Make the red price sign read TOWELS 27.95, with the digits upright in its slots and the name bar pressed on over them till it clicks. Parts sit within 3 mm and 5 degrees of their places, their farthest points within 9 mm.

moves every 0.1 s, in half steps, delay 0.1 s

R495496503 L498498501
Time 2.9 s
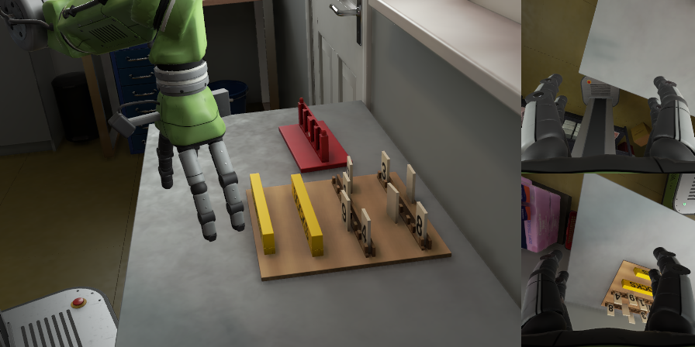C527 R473590411500600500454500589126t518426647i518574647m482574647r482426647e418538464 L437590591500600500546500411126t518574647i518426647m482426647r482574647e362543600

B500498502
B498491509
B497482518
B495472527
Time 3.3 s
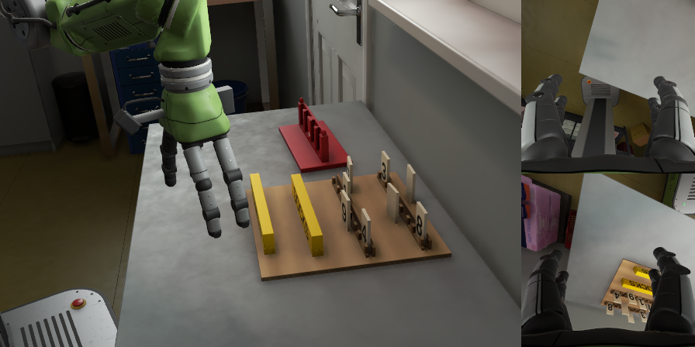C527 R477589412500600500452500588126t518426647i518574647m482574647r482426647e421538463 L437590592500600500548500413126t518574647i518426647m482426647r482574647e362542598

R500504494 B495465535
B494458541
B493453547
B493449550
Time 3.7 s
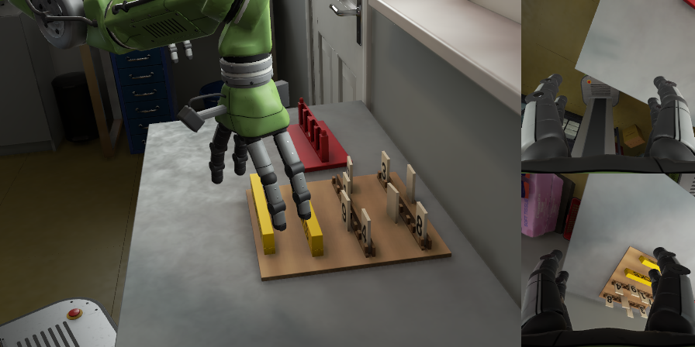C527 R498590414500600500442500582126t518426647i518574647m482574647r482426647e436538459 L438590588500600500558500419126t518574647i518426647m482426647r482574647e363542586

B493448552
B493447553
B493449551
B493452548
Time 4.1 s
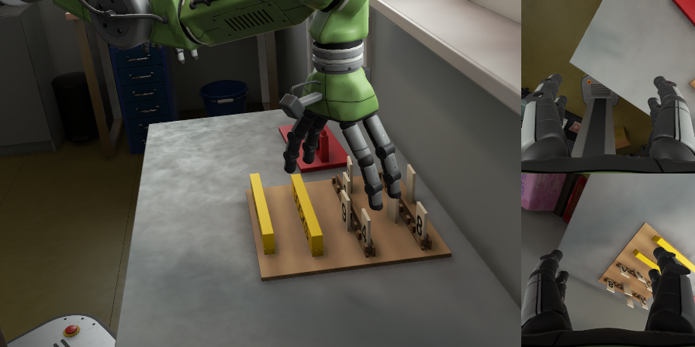C527 R525590422500600500430500572126t518426647i518574647m482574647r482426647e457538457 L439590585500600500570500428126t518574647i518426647m482426647r482574647e365542572

B494457542
B495464536
B496471529
B496480521
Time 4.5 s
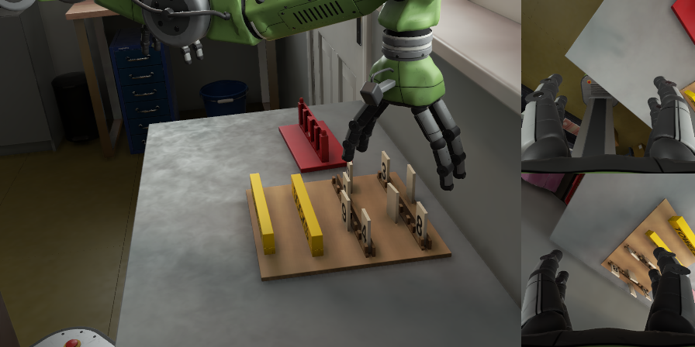C527 R544591429499600500423499564126t518426647i518574647m482574647r482426647e472538458 L441590582500600500577500436126t518574647i518426647m482426647r482574647e368542562

B498489511
hold
hold
hold
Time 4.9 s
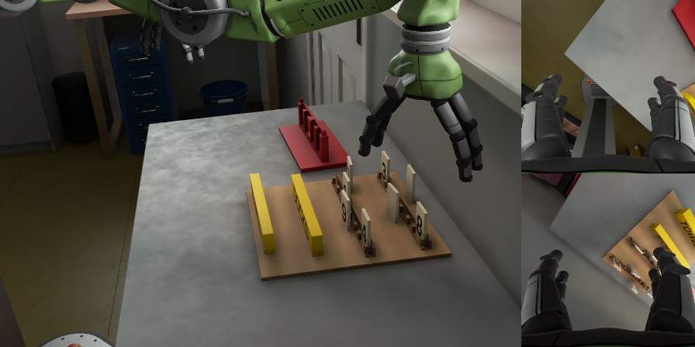C527 R547590431500600500422500562126t518426647i518574647m482574647r482426647e475539458 L441590582500600500578500438126t518574647i518426647m482426647r482574647e368542560

hold
hold
hold
hold
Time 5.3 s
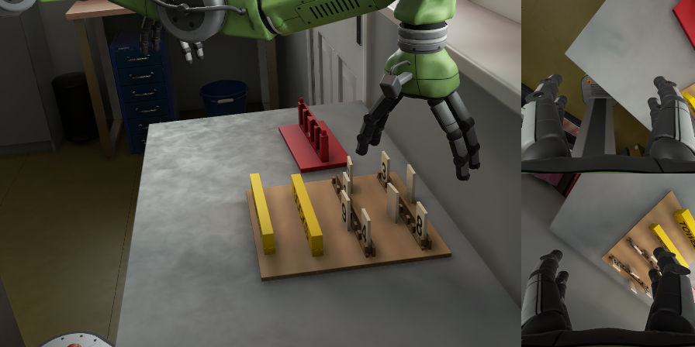C527 R547590431500600500422500562126t518426647i518574647m482574647r482426647e475538458 L441590582500600500578500438126t518574647i518426647m482426647r482574647e368542560

hold
hold
L496500501
R494508500e502506499 L496508499e504510499
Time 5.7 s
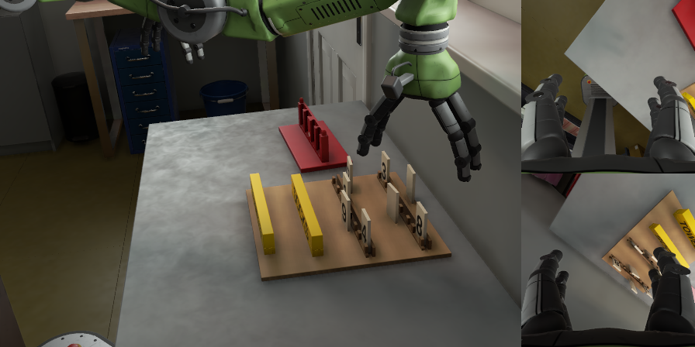C527 R547590432500600500422500562126t518426647i518574647m482574647r482426647e475538458 L441590582500600500578500438126t518574647i518426647m482426647r482574647e368542560

R496524499e502522499 L498524499e504526499
R496542499e502538499 L498542499e504540499
R498546499e502542501 L498548499e504546501
R496544501e502542501 L498544499e502546501
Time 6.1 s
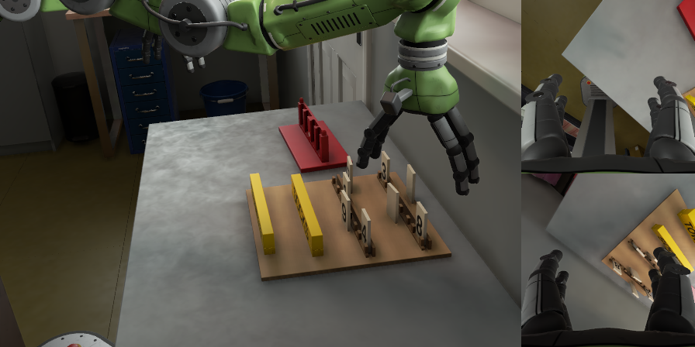C527 R547598431500600500422500563126t518426647i518574647m482574647r482426647e475545458 L441597582500600500578500438126t518574647i518426647m482426647r482574647e369550560

R496532501e502536501 L496534499e504538501
R494514500 L496516499
hold
hold
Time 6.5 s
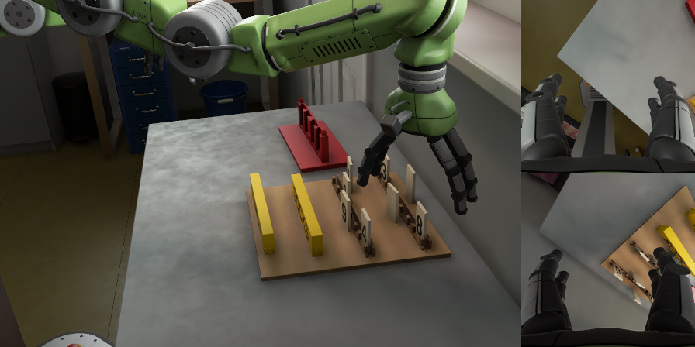C527 R547602431500600500422500562126t518426647i518574647m482574647r482426647e475551458 L441602582500600500578500438126t518574647i518426647m482426647r482574647e369555560

hold
hold
R486502519500494500500t500502500i500499500m500499500r500501500
R477508539500488500500t500507500i500493500m500493500r500507500
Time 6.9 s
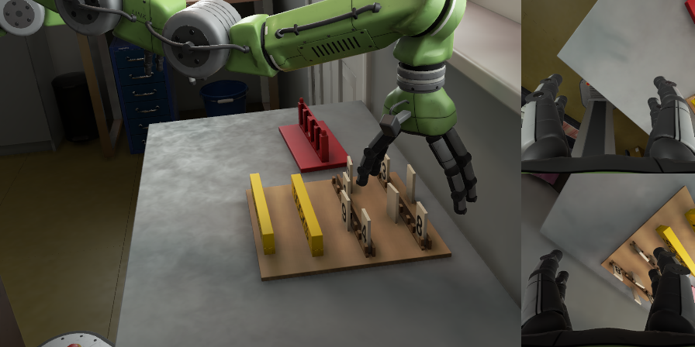C527 R546603432500600500421500561126t518427647i518573647m482573647r482427647e474552458 L441602582500600500578500438126t518574647i518426647m482426647r482574647e369555560

R469512551500478500500t500512500i500488500m500488500r500512500 L496500501
R468510553500470500500t500511500i500489500m500489500r500511500
R468510553500464500500t500508499i500490499m500490499r500510499
R469512551502462501500t500506500i500489500m500489500r500511500
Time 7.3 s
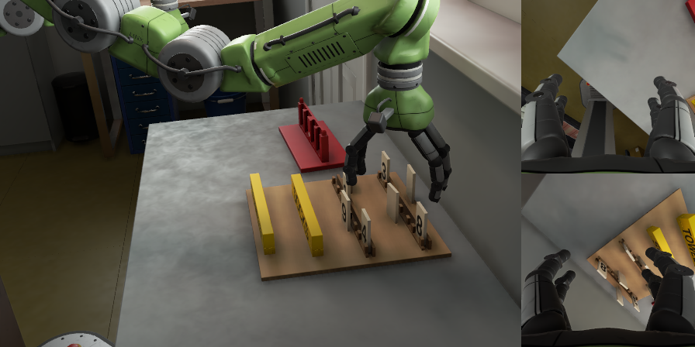C527 R541605443500600500411500545103t518440647i518560647m482560647r482440647e469564465 L441602582500600500578500438126t518574647i518426647m482426647r482574647e368555560

R469512551502464501500t500505500i500489500m500489500r500511500
R469512550499464502500t500506500i500488500m500488500r500512500
R469514551499464502500t500507500i500489500m500489500r500511500
R469514550500464500500t500508500i500489500m500489500r500511500
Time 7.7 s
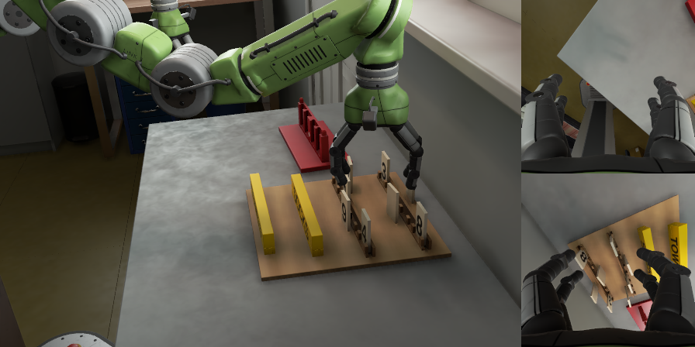C527 R535608454500600500402500520082t518448647i518546647m482546647r482454647e464571470 L441602582500600500578500438126t518574647i518426647m482426647r482574647e369555560

R469518550502464501500t500508500i500488500m500488500r500512500
R470520548502464501500t500509500i500488500m500488500r500512500
R472526548500464500500t500509500i500488500m500488500r500512500
R472532546500468500500t500509500i500488500m500488500r500512500
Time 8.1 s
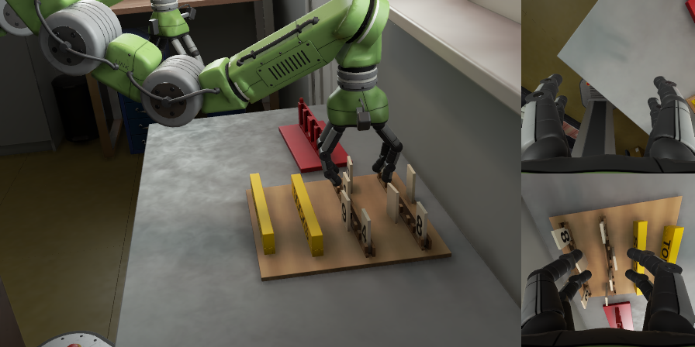C527 R529613464500600500400500494057t518459647i518532647m482532647r482468647e458577476 L441602582500600500578500438126t518574647i518426647m482426647r482574647e369555560

R477538537500478500500t500512500i500493500m500493500r500507500
R485538525t500512500i500494500m500494500r500506500
R490526512t500512500i500496500m500496500r500504500
Rt500503499i500493498m500493498r500507498
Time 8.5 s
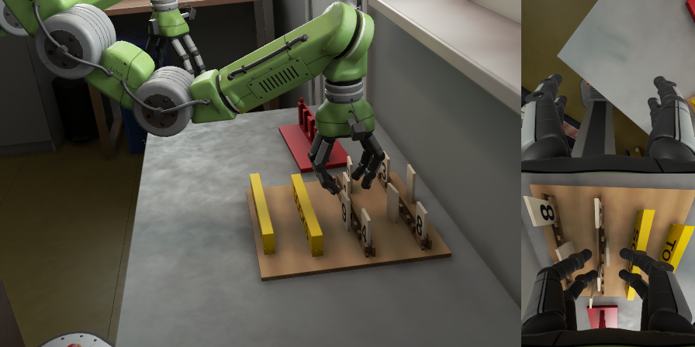C527 R527621470500600500401500484034t518473647i518523647m482523647r482477647e453582478 L441602582500600500578500438126t518574647i518426647m482426647r482574647e369555560

Rt500509497i500482494m500482494r500518494e502488501
Rt500504500i500500501m500500501r500500501
Rt500507499i500495499m500495499r500505499
R498498499t500498502i500503503m500503503r500497503
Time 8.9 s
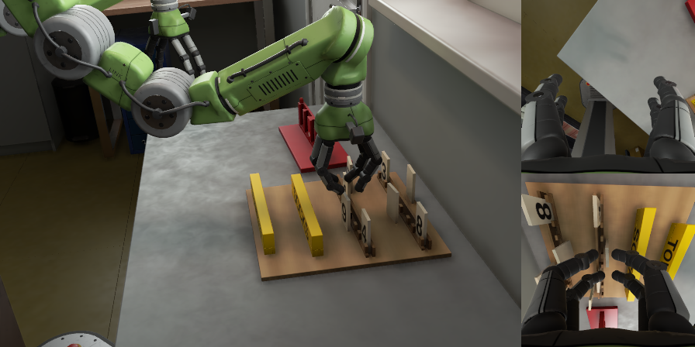C527 R526621470500600500401500484020t518480646i518516645m482516645r482484645e453582478 L441602582500600500578500438126t518574647i518426647m482426647r482574647e369555560

R498508499500498500500t500503501i500497501m500497501r500503501
R499520498
R499526498t500505500i500496500m500496500r500504500
R499522498t500505500i500495500m500495500r500505500
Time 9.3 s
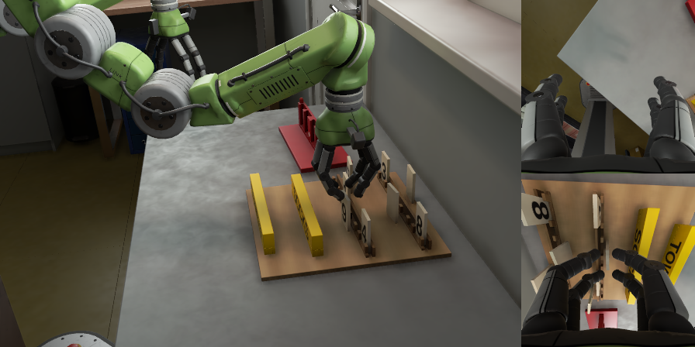C527 R527624470500600500401500484014t518483647i518513646m482513646r482487646e453582478 L441602582500600500578500438126t518574647i518426647m482426647r482574647e369555560

R496516499t500505500i500495500m500495500r500505500
R496506499t500505500i500495500m500495500r500505500
Rt500505500i500495500m500498500r500501500
Rt500505500i500495500m500501500
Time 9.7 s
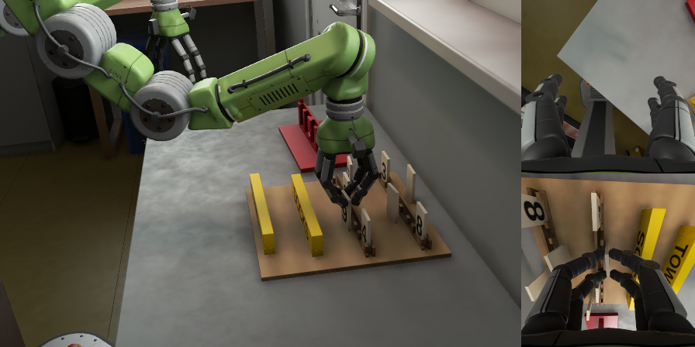C527 R527627469500600500401500484003t518489647i518508647m482509647r482491647e452583478 L441602582500600500578500438126t518574647i518426647m482426647r482574647e369555560

Rt500502499i500497498m500496498r500504498
Rt500505497i500491495m500489495r500510495
Rt500509495i500486492m500484493r500515493
Rt500510495i500485493m500484493r500516493
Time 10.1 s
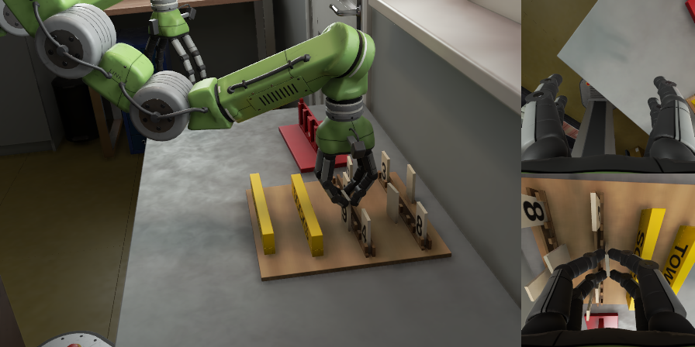C527 R527627469500600500401500484001t518490646i518507646m482508646r482492646e452583478 L441602582500600500578500438126t518574647i518426647m482426647r482574647e369555560

hold
Rt500509496
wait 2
R496498501
R494496500
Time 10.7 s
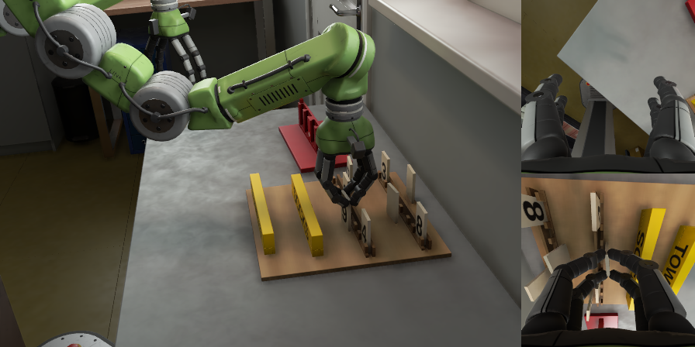C527 R527627469500600500401500484000t518490646i518507646m482508646r482492646e452583478 L441602582500600500578500438126t518574647i518426647m482426647r482574647e369555560

hold
hold
hold
R498474499
R498448499
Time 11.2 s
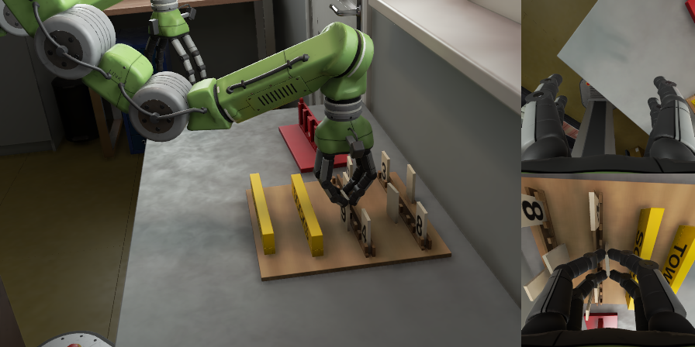C527 R526627469500600500401500484000t518490646i518507646m482508646r482492646e452583478 L441602582500600500578500438126t518574647i518426647m482426647r482574647e369555560

R499418504
R496406513
R494412542
R490436572
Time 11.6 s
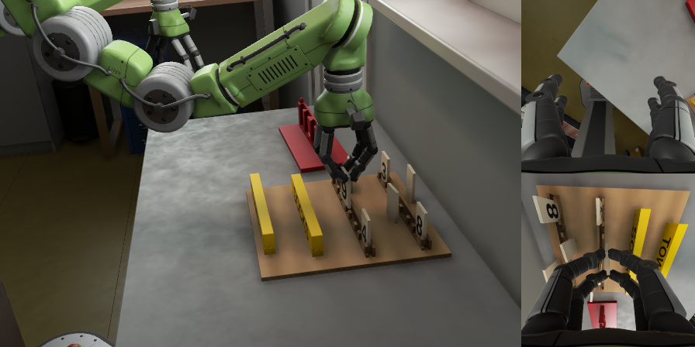C527 R526610471501600500401500484000t519490646i518507646m482507646r482493646e454574480 L441602582500600500578500438126t518574647i518426647m482426647r482574647e369555560

R487462596
R489480605t500508497i500488494m500488495r500512495
R489492607t500506497i500490495m500490496r500510496
R489494607
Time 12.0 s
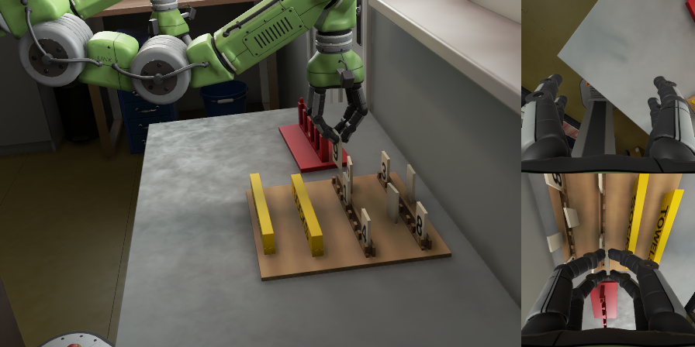C527 R524604491500600499401500484000t519490646i518507646m482507646r482492646e452569489 L441602582500600500578500438126t518574647i518426647m482426647r482574647e369555560

R489492607i500490496
R489492607r500510496
R489492607
R487494606
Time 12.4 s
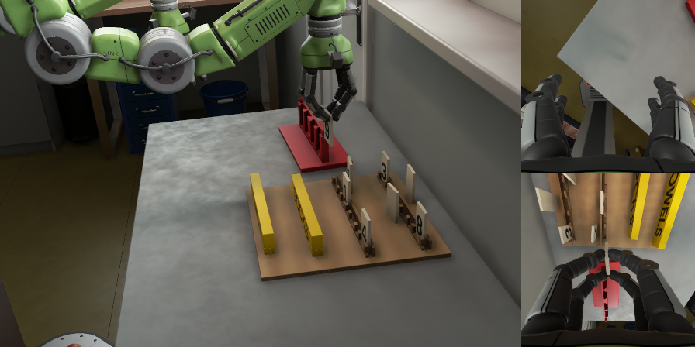C527 R523603513500600499401500484001t519490646i518507646m482507646r482492646e453568498 L441602582500600500578500438126t518574647i518426647m482426647r482574647e369555560

R487492606
R489494607502498501500
R489496605
R488502601t500508497i500488495m500488495r500512495
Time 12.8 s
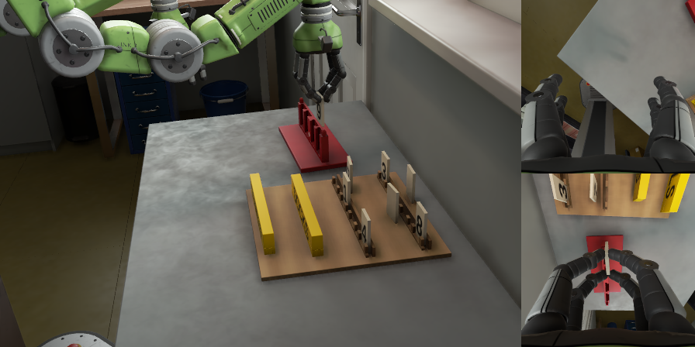C527 R521602536499600500401499483001t519490646i518507646m482507646r482492646e455567509 L441602582500600500578500438126t518574647i518426647m482426647r482574647e369555560

R488514578t500509497i500486494m500486494r500514494
R492524550t500510496i500486493m500486493r500514493
R494518521
R496504505t500506497i500490495m500490496r500510496
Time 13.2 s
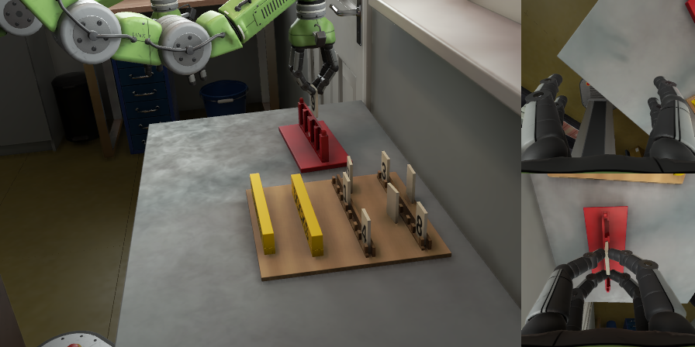C527 R520606550499600499402499483000t519490646i518506646m482507646r482492646e456568515 L441602582500600500578500438126t518574647i518426647m482426647r482574647e368555560

Rm500491496
R497498497501500498500
hold
R496498499
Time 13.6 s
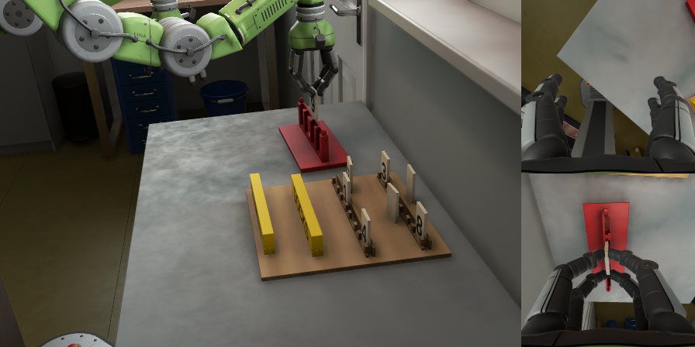C527 R520607551500600500401500483001t519490646i518506646m482507646r482492646e456569515 L441602582500600500578500438126t518574647i518426647m482426647r482574647e368555560

hold
R496506501498506499500
R498512501496512499500
R498514501496510499500
